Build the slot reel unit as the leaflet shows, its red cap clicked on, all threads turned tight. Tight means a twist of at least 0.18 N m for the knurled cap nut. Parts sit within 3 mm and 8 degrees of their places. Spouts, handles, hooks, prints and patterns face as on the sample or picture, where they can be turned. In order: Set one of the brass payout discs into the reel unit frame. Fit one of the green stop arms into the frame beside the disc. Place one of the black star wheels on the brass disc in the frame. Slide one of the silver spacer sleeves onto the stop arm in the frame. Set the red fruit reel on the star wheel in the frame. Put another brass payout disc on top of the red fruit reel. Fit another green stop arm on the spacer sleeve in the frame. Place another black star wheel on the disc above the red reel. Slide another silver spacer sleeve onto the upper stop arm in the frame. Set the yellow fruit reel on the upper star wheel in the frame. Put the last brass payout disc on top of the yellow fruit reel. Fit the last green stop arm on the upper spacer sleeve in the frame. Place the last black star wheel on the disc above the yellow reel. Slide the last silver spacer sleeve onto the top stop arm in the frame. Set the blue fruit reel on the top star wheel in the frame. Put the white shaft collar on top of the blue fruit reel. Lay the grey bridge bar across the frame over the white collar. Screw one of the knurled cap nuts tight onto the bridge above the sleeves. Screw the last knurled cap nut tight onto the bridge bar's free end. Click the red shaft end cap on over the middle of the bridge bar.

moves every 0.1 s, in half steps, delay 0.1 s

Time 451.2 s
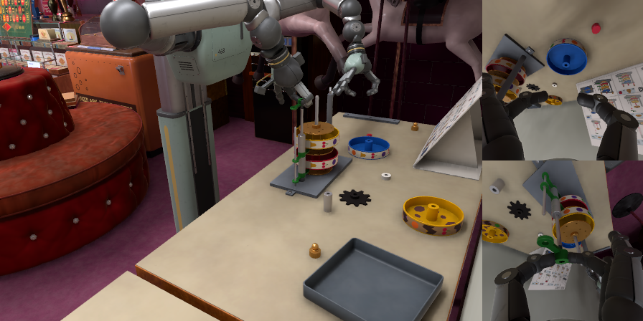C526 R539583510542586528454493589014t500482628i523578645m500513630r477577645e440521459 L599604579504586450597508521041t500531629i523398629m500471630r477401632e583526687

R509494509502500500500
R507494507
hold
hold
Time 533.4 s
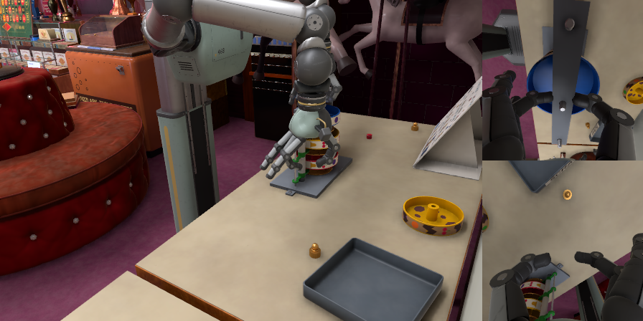C526 R536604450499600500404499473034t500474629i523602629m500525630r477602629e467510466 L554591531499600499581500441025t500523628i523421645m500480630r477422645e573495601

L500498504500498500500
L500498504500496500500
L500500504
L500504504
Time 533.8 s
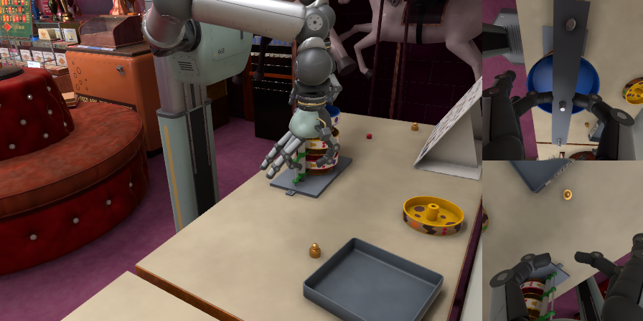C526 R536604450499600500404499473034t500474629i523602629m500525630r477602629e467510466 L554591531499600499582500443025t500523628i523421645m500480630r477422645e573495601

hold
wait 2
Rt500498502m500502502
Rt500489510m500512511
Rt500472517m500530517
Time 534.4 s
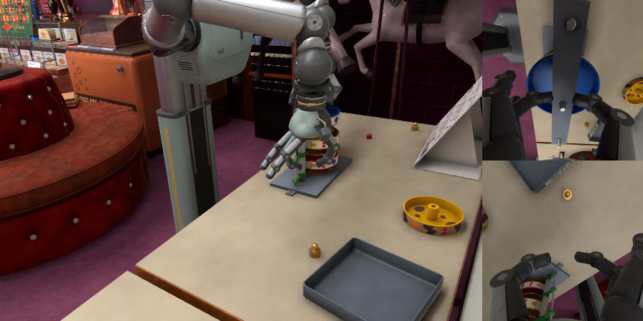C526 R536604450499600500404499473034t500473630i523602629m500525631r477602629e467510466 L554591531499600498582500442025t500523628i523421645m500480630r477422645e573495601

Rt500458514m500537514
Rt500463507m500532506
Rt500475500m500522500
Rt500487498
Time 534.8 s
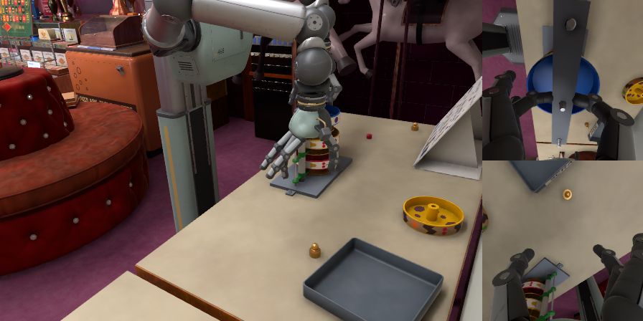C526 R536604450499600500404499473108t500437647i523602629m500563648r477602629e467510466 L554591531499600498582500442025t500523628i523421645m500480630r477422645e573495601

Rm500505499
hold
R500502498t500503500m500497500 Lt500491496m500516493
R499510488t500507500m500493500 Lt500501500m500501500
